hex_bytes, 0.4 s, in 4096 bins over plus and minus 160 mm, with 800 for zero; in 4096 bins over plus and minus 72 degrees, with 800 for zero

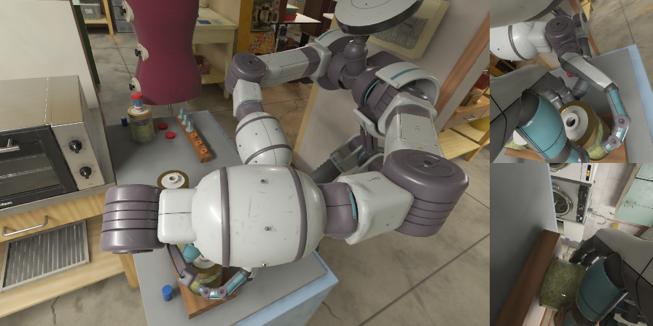R -23 589 300, -91 39 -12, 12 0 -99, 79, tips 22 8 154, 34 108 155, 9 108 155. L -31 523 300, 0 100 1, -59 0 -81, 82, tips 21 -6 153, 34 -109 155, 8 -108 154. Camera 673, 7 64 76, 99 -11 0

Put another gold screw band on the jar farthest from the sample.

7FF7FD80380080080074E80080080080080080080080080080A7FD8008007FD6C82D780A85E8017F479680080D796800
